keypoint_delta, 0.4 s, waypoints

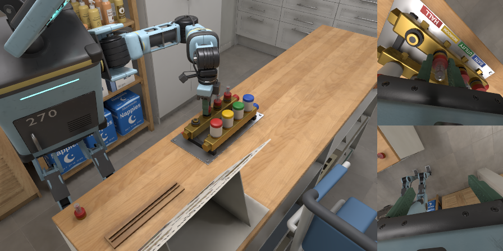R -648 419 370, 0 100 0, -80 0 -59, 110. L 47 667 872, 0 100 0, 27 0 96, 29. Base. Camera 763, -2 65 76, 100 3 0

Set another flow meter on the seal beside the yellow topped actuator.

R501500500 L501502500505500462496500540 B500500500
